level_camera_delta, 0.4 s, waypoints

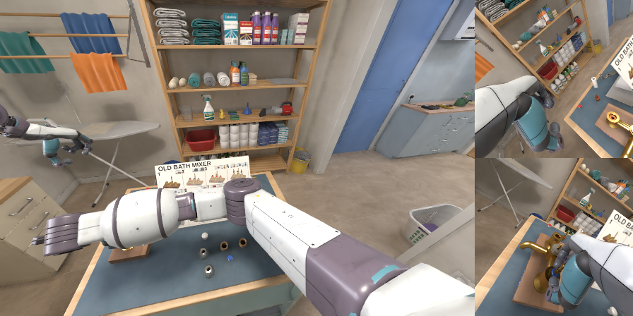R -437 601 318, -2 100 -1, 0 1 100, 10, tips 24 35 133, 26 78 135, 9 54 82. L -619 367 495, 0 100 0, -22 0 -97, 24, tips 24 -28 133, 25 -89 135, 9 -54 92. Base. Camera 708, 0 59 81, 100 0 0

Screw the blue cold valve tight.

R501500499501518498490t501513495i502488494m500501498 L500500500500500500501t500500500i500500500m500500500 B500500500
